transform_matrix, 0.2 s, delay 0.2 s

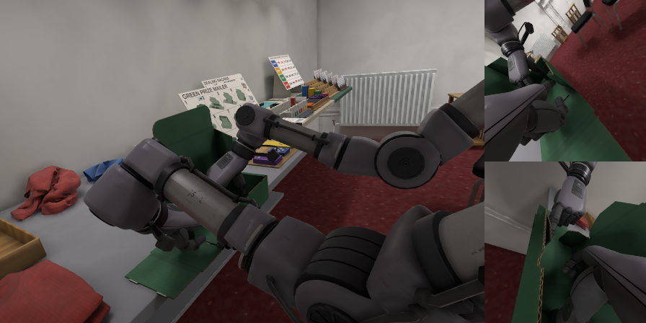R 647 -61 798, 14 -5 -99, 42 91 2, 66, tips 14 7 124, 24 88 125, 5 88 125, -11 41 64, -27 38 58. L 615 119 788, 21 0 -98, 0 100 0, 0, tips 31 -82 89, 31 -150 88, 5 -40 64, -11 -38 59, -27 -36 54. Base. Camera 230 396 1150, 57 -74 -36, -81 -57 -11
right matrix: -0.895 0.422 0.142 0.647 0.420 0.906 -0.048 -0.061 -0.149 0.017 -0.989 0.798; gripper: 0.066; thumb: 0.014 0.007 0.124; index: 0.024 0.088 0.125; middle: 0.005 0.088 0.125; ring: -0.011 0.041 0.064; little: -0.027 0.038 0.058
left matrix: -0.977 0.000 0.214 0.615 0.000 1.000 -0.002 0.119 -0.214 -0.002 -0.977 0.788; gripper: 0.000; thumb: 0.031 -0.082 0.089; index: 0.031 -0.150 0.088; middle: 0.005 -0.040 0.064; ring: -0.011 -0.038 0.059; little: -0.027 -0.036 0.054
base: 0.000 0.000 0.000

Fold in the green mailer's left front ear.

right matrix: -0.897 0.420 0.139 0.643 0.419 0.907 -0.038 -0.062 -0.142 0.024 -0.990 0.786; thumb: 0.015 0.007 0.124; middle: 0.005 0.087 0.125; ring: -0.011 0.041 0.063
left matrix: -0.971 -0.114 0.212 0.617 -0.111 0.994 0.023 0.152 -0.213 -0.002 -0.977 0.788; thumb: 0.031 -0.083 0.089; index: 0.029 -0.139 0.102; ring: -0.011 -0.038 0.058; little: -0.027 -0.037 0.054
